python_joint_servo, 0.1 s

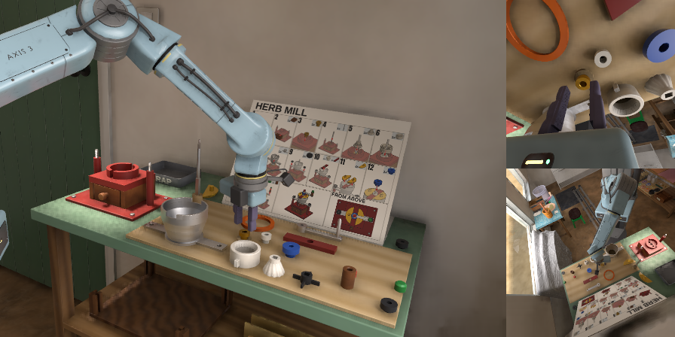R joints -33 60 -37 84 32 55 117, 657 134 52, 7 4 -100, 47 -88 0, 32. Torso joints 480. Base. Camera 409 -626 429, 29 91 -30, 96 -28 7
arm.servo_j([-0.577, 1.048, -0.640, 1.463, 0.564, 0.962, 2.042])
arm.gripper.move(0.032)
torso.move(0.480)
base.move(0.000, 0.000, 0.000)

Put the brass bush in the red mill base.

arm.servo_j([-0.572, 1.064, -0.629, 1.471, 0.588, 0.935, 2.035])
